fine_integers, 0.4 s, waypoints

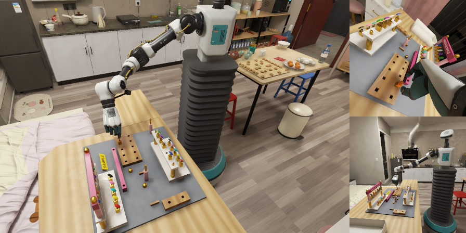R 436 -600 102, 0 0 -100, 97 23 0, 17, tips 15 24 124, 15 69 125, 7 43 74, -10 40 66, -21 39 60. Base. Camera 1205 -486 801, -77 17 -62, 18 98 5
43554,-59972,10166,19508,24597,15,1733,1543,2406,12439,1514,6945,12536,666,4332,7414,-953,3988,6642,-2145,3862,5952,0,0,0

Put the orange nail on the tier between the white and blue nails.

43394,-60251,5460,19410,24690,-3,1703,1554,2414,12441,1513,6954,12557,662,4342,7435,-956,3993,6598,-2125,3867,5870,1,4,-1
